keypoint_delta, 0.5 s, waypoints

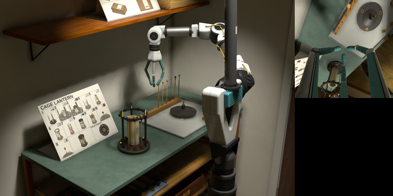R 39 859 2273, 0 100 -2, 82 -1 -58, 24, tips 0 -18 199, 16 9 199, -16 9 199. Base. Camera 1108, 0 38 92, 100 0 0

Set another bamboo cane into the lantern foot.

R527524630521500515476501492t500500500i500500500m500500500 B500500500
